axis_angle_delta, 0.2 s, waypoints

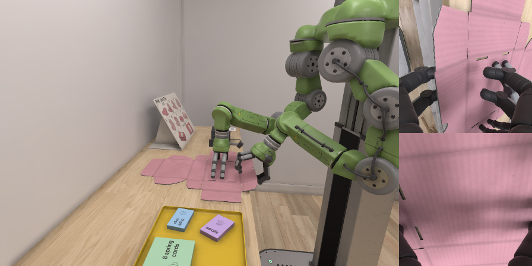R 421 -35 -5, 2 0 -100, 7 100 1, 126, tips 19 -102 127, 18 103 128, -18 102 129, -18 -103 128. L 322 68 22, 55 -1 -84, 84 0 55, 49, tips 18 31 131, 18 -34 132, -18 -34 132, -18 31 131. Base. Camera 405 917 418, 11 -96 -26, -99 -12 1

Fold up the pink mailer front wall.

right position: -0.5 -0.2 -1.4; rotation: -0.34 0.92 -0.19 1.0; thumb: 0.0 0.1 0.1; index: 0.0 -0.3 0.2; middle: 0.0 0.1 -0.1; ring: 0.0 0.2 0.1
left position: 1.2 -0.1 2.1; rotation: -0.03 -0.36 0.93 0.1; gripper: 3.5; thumb: 0.0 0.0 0.1; index: 0.0 0.4 -0.2; middle: 0.0 0.4 -0.2; ring: 0.0 -0.1 0.0
base: 0.0 0.0 0.0
